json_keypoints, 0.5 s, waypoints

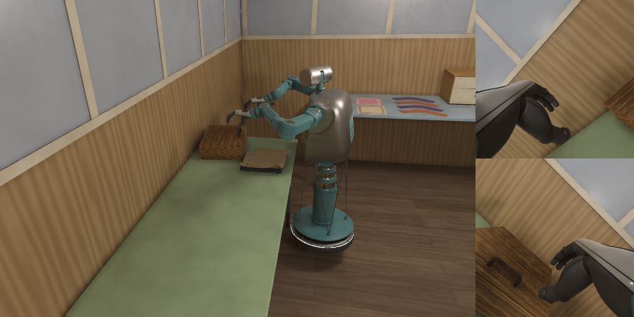R 572 -20 257, 44 12 -89, 86 24 45, 50, tips 15 14 125, 21 79 126, 4 80 125. L 537 376 302, 55 16 -82, -79 -21 -57, 48, tips 15 -16 124, 21 -78 125, 4 -78 125. Base. Camera -298 2243 1040, 36 -83 -43, -92 -38 -3
{"right": {"points": [520.1, -34.1, 364.5, 542.0, -28.9, 241.5, 602.5, -11.7, 273.1], "thumb": [15.0, 13.9, 124.9], "index": [21.2, 79.1, 125.7], "middle": [3.9, 79.5, 125.5]}, "left": {"points": [471.2, 357.4, 400.5, 510.5, 369.1, 282.8, 564.1, 383.3, 321.5], "thumb": [15.1, -15.6, 124.4], "index": [21.3, -78.4, 125.5], "middle": [4.3, -78.0, 125.0]}, "base": [0.0, 0.0, 0.000]}

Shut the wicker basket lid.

{"right": {"points": [511.3, -87.1, 401.2, 529.5, -82.7, 277.5, 590.8, -65.2, 307.2], "thumb": [14.8, 14.2, 124.9], "index": [21.1, 79.2, 125.7], "middle": [4.0, 79.6, 125.5]}, "left": {"points": [471.4, 357.5, 400.2, 510.7, 369.3, 282.5, 564.4, 383.5, 321.3], "thumb": [15.4, -15.3, 124.5], "index": [21.2, -78.2, 125.5]}}
